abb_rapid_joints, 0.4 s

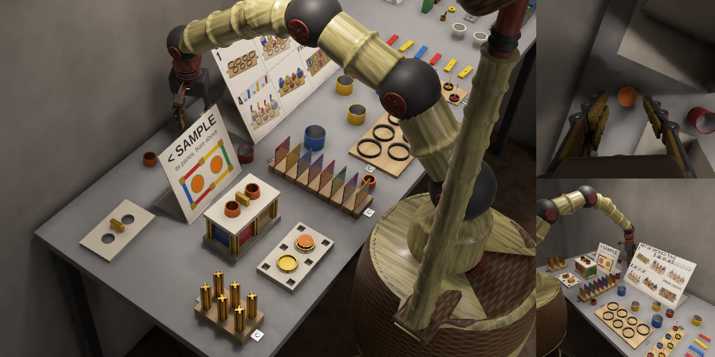R joints -4 41 23 64 -8 49 69, 768 24 62, 5 -11 -99, -86 -51 1, 56. Torso joints 257. Base. Camera -300 985 1398, 44 -52 -74, -75 -66 2
MoveAbsJ [-4.2,41.5,22.7,64.1,-8.5,49.2,69.0], vmax, fine, tool0;
g_MoveTo 56.1;
Set_torso [257.0];
Set_base [0.0,0.0,0.0];

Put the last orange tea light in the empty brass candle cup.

MoveAbsJ [-3.9,42.9,23.5,63.8,-8.7,47.3,69.1], vmax, fine, tool0;
Set_base [0.0,0.2,0.0];
